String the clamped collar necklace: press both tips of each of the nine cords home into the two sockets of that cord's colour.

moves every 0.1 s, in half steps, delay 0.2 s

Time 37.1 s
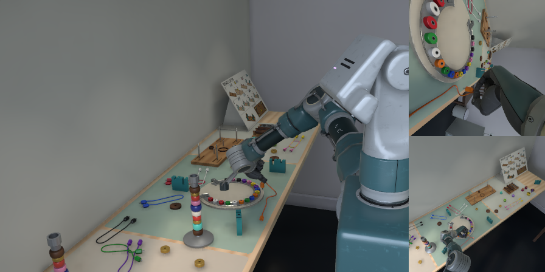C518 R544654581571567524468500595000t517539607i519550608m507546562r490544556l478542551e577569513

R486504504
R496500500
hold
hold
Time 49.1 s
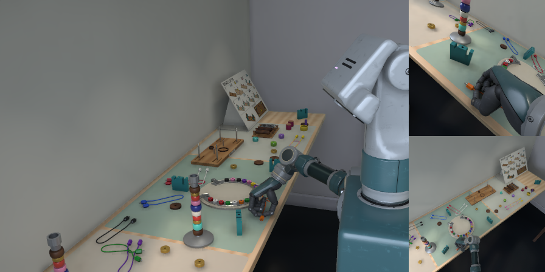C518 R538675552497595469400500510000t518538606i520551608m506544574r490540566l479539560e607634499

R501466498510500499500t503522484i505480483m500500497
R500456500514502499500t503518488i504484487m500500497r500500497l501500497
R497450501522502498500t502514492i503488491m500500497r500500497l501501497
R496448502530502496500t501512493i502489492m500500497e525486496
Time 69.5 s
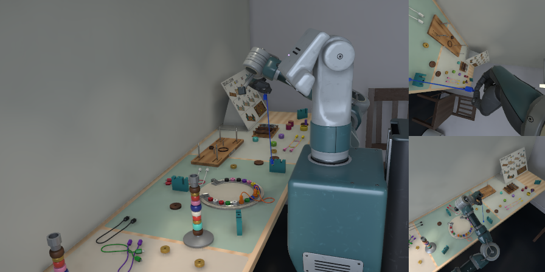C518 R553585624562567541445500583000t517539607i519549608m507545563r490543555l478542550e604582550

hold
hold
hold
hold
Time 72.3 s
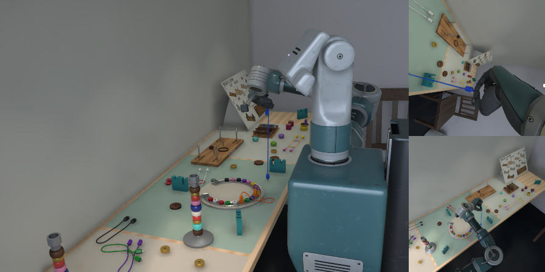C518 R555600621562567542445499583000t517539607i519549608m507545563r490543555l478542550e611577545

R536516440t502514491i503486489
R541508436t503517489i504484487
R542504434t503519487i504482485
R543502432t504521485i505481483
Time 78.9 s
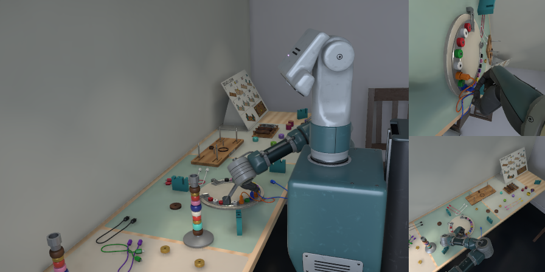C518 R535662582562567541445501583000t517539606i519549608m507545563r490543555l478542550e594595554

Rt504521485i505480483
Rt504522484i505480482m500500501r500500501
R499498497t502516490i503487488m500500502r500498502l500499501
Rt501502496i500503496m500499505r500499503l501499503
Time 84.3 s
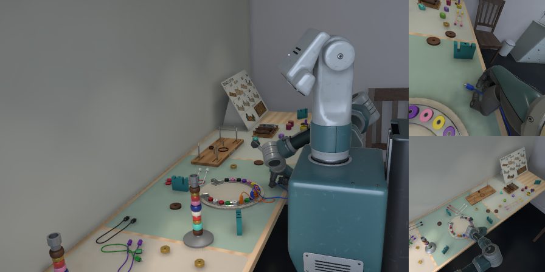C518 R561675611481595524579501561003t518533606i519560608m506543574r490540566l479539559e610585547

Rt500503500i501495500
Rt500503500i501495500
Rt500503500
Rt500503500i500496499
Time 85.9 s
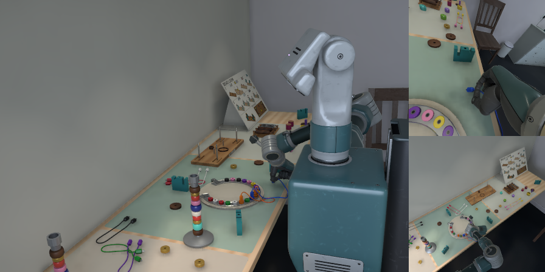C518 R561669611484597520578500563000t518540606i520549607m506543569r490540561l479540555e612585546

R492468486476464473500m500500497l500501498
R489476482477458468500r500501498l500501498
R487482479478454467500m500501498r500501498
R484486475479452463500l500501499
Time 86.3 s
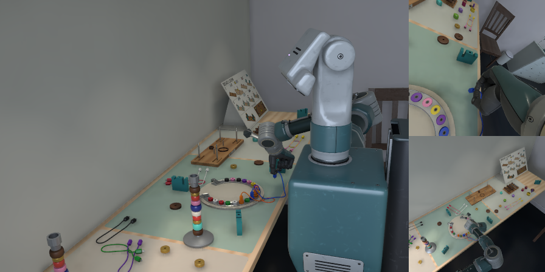C518 R561661609497600503565500576000t518540606i520550608m506544565r490541558l478541552e612584545

R483488474482450462500m500501499r500502499
R481488473486450460500
R484488472489450459500
R482488471494450458500
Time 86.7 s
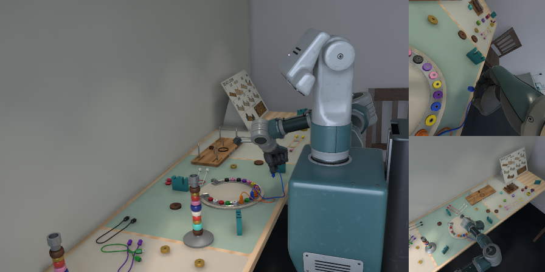C518 R558658604523597491536500593000t518540606i520550608m506545563r490542556l478542551e609584547

R484488472497452457500
R480490475500454459500
R477494480502458464500
R469500485505464471500
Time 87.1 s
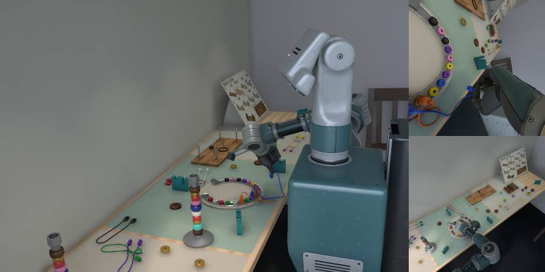C518 R556655599553585500501500600000t518540606i520550608m506545563r490543556l478542551e605586549

R462506490507472476500
R458510492504480484500
R461510496501488489500
R466508499
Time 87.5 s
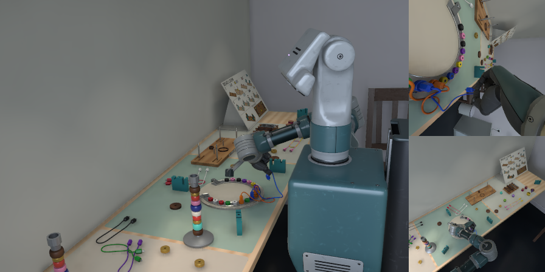C518 R550654597568571519474500597000t518540606i520550608m506545563r490543556l478542551e601589551

R471508498501498498500
R483504497
R494502499
hold
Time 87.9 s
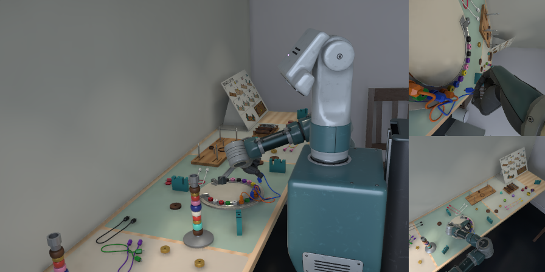C518 R543656597571567523469500595000t518540606i520550608m506545563r490543556l478542551e594594554

hold
hold
hold
R501504498
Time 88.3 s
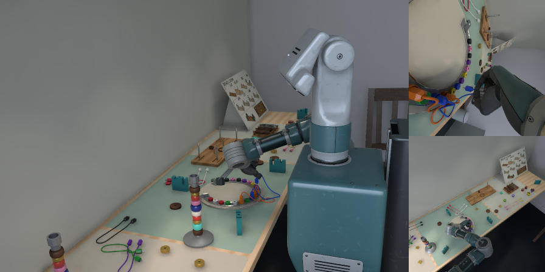C518 R542657597570567523468500595000t518540606i520550608m506545563r490543556l478542551e593594554

R503510499
R503512499
R503510499
R503506499
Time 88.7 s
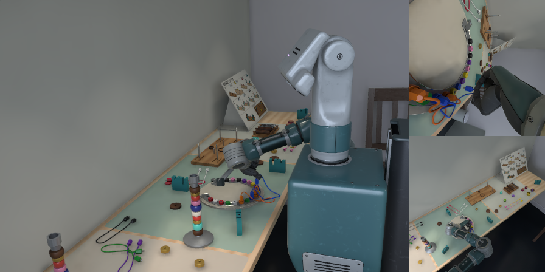C518 R542658597570567523468500595000t518540606i520550608m506545563r490543556l478542551e593595554

R503504499
R503504499
R501506498
R502510497
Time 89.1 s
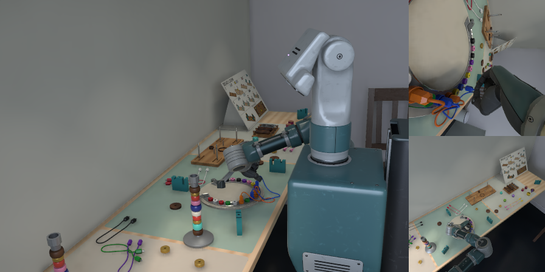C518 R542660598571567523469500595000t518540606i520550608m506545563r490543556l478542551e593595554

R501514494
R503514495t502515490i503486489
R503512495t503518489i504484487
Rt503520486i504482485
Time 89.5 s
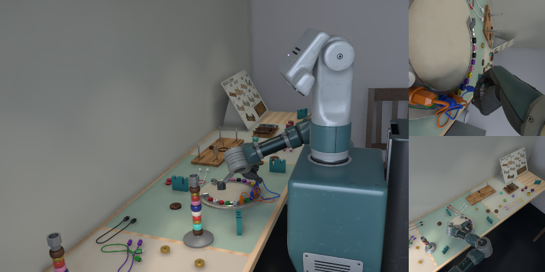C518 R543661597570567523469500595000t518540606i520550608m506545563r490543556l478542551e593595554

R502510497t504522484i505480483
Rt504524482i505479481
R502508497i506478481
Rt504525482
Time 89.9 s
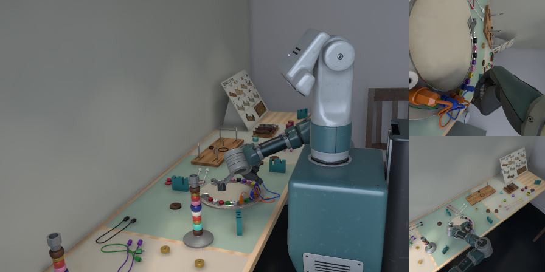C518 R543662597570567523469500595000t518540606i520549607m506545563r490543556l478542551e593595554

hold
R505514496
R506520494
R506522494
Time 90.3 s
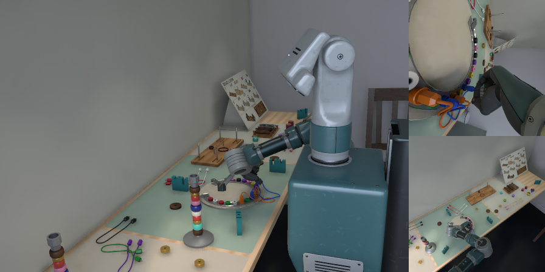C518 R543662597570567523469500595000t518540606i520549607m506545563r490543556l478542551e593595554

R503520495
hold
R500516496
R498508495
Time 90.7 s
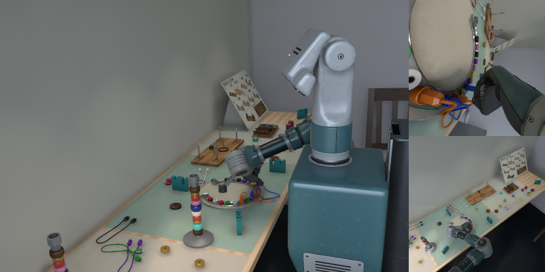C518 R544664597570567524469499595000t518541606i520550607m506545563r490543556l478542551e593596554

R496498495
R496490495
R496486495t504523482
R498486496t504523483i505479482
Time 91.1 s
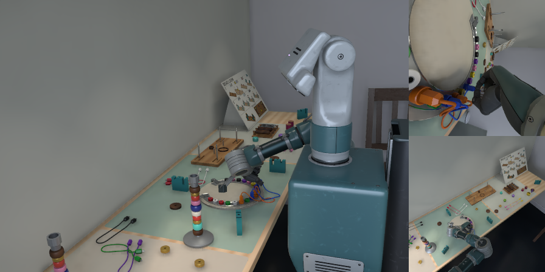C518 R543664597570568523469500595000t518541606i519550607m506545563r490543556l478542551e593596554

Rt503520486i504481485
Rt503516490i504485489m500501499r499501499l500500499
Rt502515491i503486490
Rt503517488i504484487
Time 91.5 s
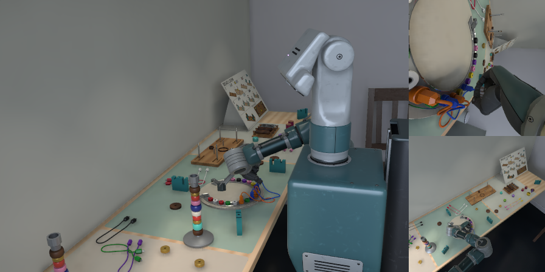C518 R543662597570567523468500595000t518540606i520549607m506545563r490543556l478542551e593595554

Rt503520486i504482485l501500500
Rt504521485i505481484m500499501r500500501l500500501
Rt502514490i503488489m500500502r500498502l501499502
R499498497t501501497i500503497m500500505r501496504l501498505
Rt500491500i498514500m500498509r500499506l501497506
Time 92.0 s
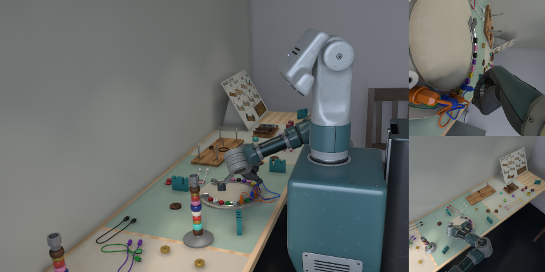C518 R543662597571567523468500595000t518540606i519549607m506545563r490543556l478542551e593595554

Rt500489501i498514501m500499507r500499505l501498506
R500490496t499489502i498512502
R500482496t500495500i500504500m500500502r500500502l500500503
R492472491501498503500t500499500m500500502r500500502
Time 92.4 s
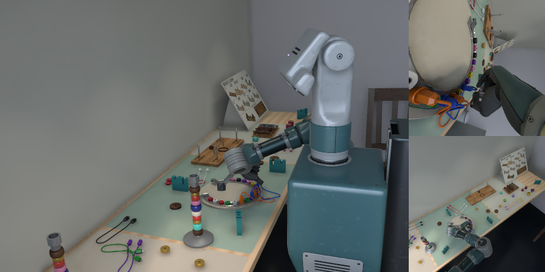C518 R543662597570567523469500595007t518531607i518563608m506544571r490541562l479539557e593595554

R478466483500496504500i500499500m500500503r500500502
R461462471498492508500t500501500m500500502r500500502
R444462461497490510500l501500500
R427466450496486511500
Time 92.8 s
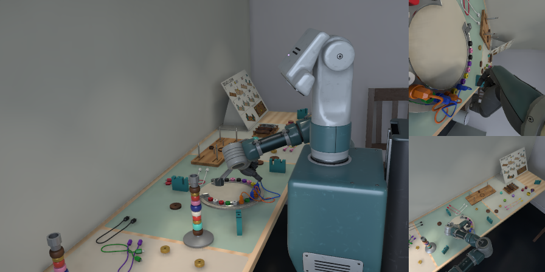C518 R539656595568569525467500594011t517529607i518565608m506544574r490541565l478539560e593594554

R415472443494484515500
R418480442494484515500e460514510
R428484448493486512500
R445488460495490509500
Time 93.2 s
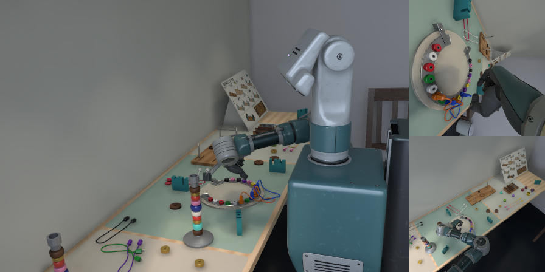C518 R524650585559576528457500590010t517529607i517565608m506544574r490541565l479539560e588597555

R459492470496492507500
R478494483
R491496492499498502500
hold
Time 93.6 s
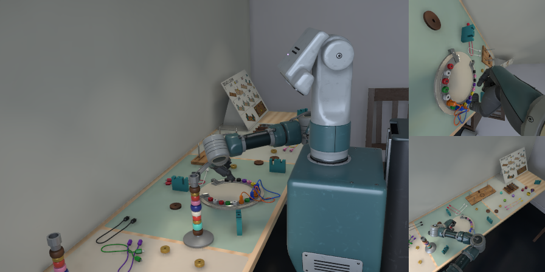C518 R512648578552580530451500587010t517529607i517565608m506544574r490541565l479539560e581600556

hold
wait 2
R502498497
B505494500
B513483500
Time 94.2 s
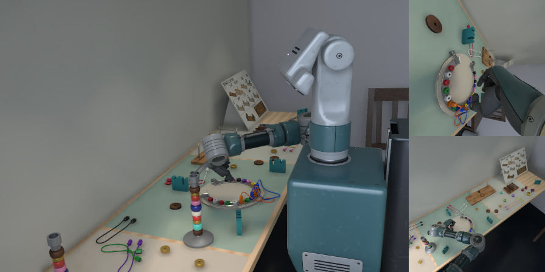C518 R512648577552580530450500587010t517529607i517565608m506544574r490541565l479539560e580600557

B523471500
B529463500
B530462500
B525467501
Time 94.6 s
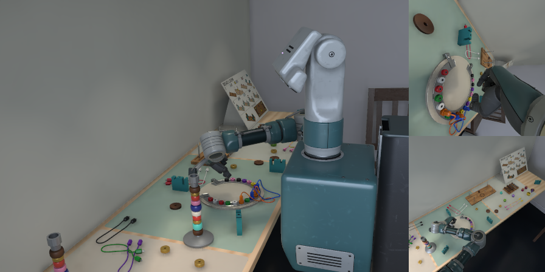C518 R508648589552580530451500587010t517529607i517565608m506544574r490541565l479539560e577600568

B517478501
hold
hold
hold
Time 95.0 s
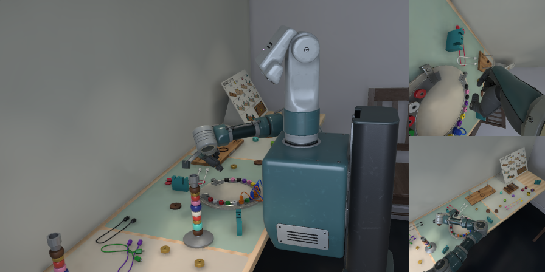C518 R504649602552580529450500587010t517529607i517565608m506544574r490541565l479539560e573600580

hold
hold
hold
hold
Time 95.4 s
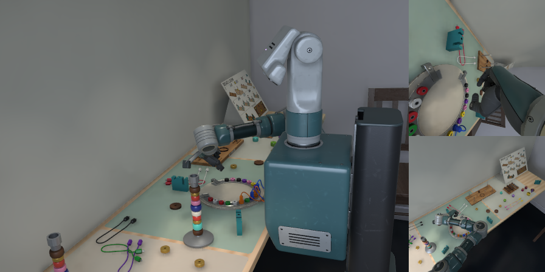C518 R505648600552580530450500587010t517529607i517565608m506544574r490541565l479539560e573600580

hold
R488500489499498502500
R472502480497494505500
R454504467495490509500
